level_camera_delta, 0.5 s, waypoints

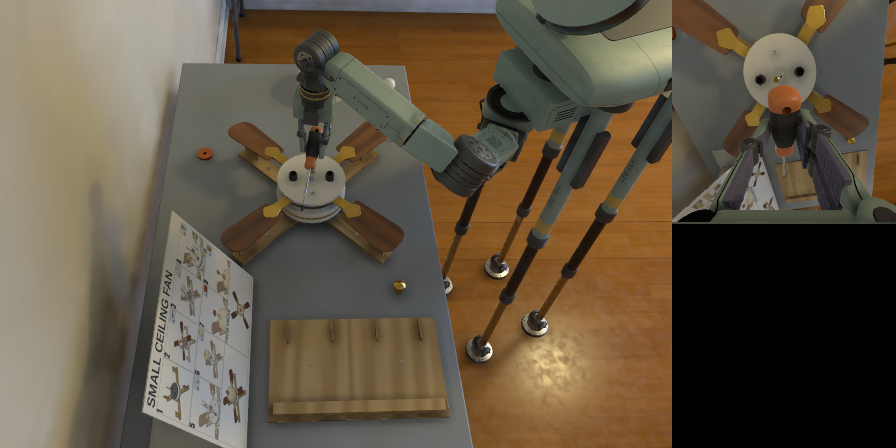R -1 989 979, 0 100 -2, 99 0 -16, 32. Base. Camera 2042, 4 79 61, 100 -5 0

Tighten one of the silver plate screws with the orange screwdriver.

R500490500505499500489 B500500500
